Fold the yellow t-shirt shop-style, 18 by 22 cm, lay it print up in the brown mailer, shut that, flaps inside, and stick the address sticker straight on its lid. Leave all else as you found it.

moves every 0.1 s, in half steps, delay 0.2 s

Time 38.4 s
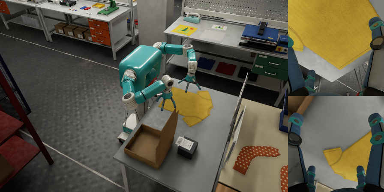C542 R534773533501600500548499588126t500427623i572500623m500572623r428500623e468744509 L587780592500600499452499412126t500573623i595500610m500427623r405500610e589736664

Ri504500498r496500498
Ri512500494r488500494
Ri512500494r488500494
Ri518500489r482500489
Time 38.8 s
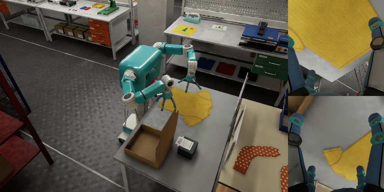C542 R534773533501600500548499588126t500427623i574500622m500572623r426500622e468744509 L587780592500600499452499412126t500573623i596500609m500427623r404500609e589736664

Ri515500489r485500489
Ri510500492r490500492
Ri504500496r496500496
Ri503500497r497500497
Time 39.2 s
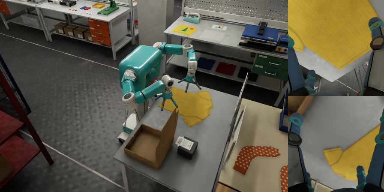C542 R534773533501600500548499588126t500427623i593500611m500572623r407500611e468744509 L587780592500600499452499412126t500573623i596500609m500427623r404500609e589736664

R499498503500498500500t500504500m500496500 L499498503t500496500m500504500
R503500510500492500500t500512500m500488500e505494502 L504500507t500488500m500512500
R508500518500484500500t500512500e508488502 L510502510t500488500m500512500
R512502525500476500500t500510499m500490499e512480505 L517502514t500490500m500511500
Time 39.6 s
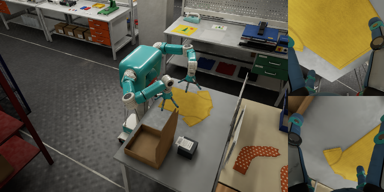C542 R534773533501600501547499588126t500430623i592500612m500570624r408500612e469743510 L587781592500600499452499412126t500570623i596500609m500430623r404500609e590736665

R515504531500470500500t500507500m500490500e519484506 L520504516t500493500m500511500
R516506537500466500500t500505500m500489500e525496504 L523506521t500495500m500511500
R518508540500464500500t500505500m500488500e528496505 L526506522t500495500m500511500
R516510541500462500500t500506500m500489500e530488509 L526506522t500494500m500511500
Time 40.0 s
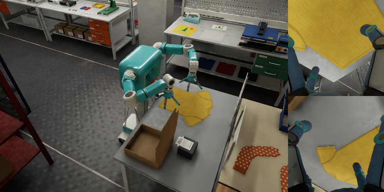C542 R537774539500600500529500596100t500443623i592500612m500556623r408500612e473740511 L591782595500600499452499412098t500557624i596500609m500445624r404500609e592737668

R517510543500462500500t500507500m500489500 L525508521t500493500m500511500
R517510543500462500500t500508500m500488500 L525508521t500492500m500512500
R517510543502462499500t500508500m500488500 L525508521t500492500m500512500
R515510544502460499500t500508500m500488500 L525508521t500492500m500512500
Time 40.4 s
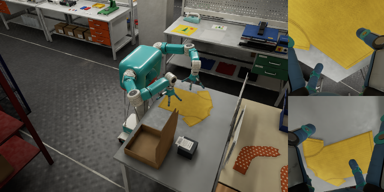C542 R541777548500600500501500600079t500450623i592500612m500543623r408500612e480740512 L597784599500600499452499412078t500550624i596500609m500458624r404500609e595738673

R513512545500462500500t500508500m500488500 L523510521t500492500m500512500
R516512546500462500500t500512500m500494500 L522510520t500488500m500506500
R516512546500462500500t500512500m500495500 L524510519t500487499m500505499
R513514545499462498500t500512500 L524510519t500488499
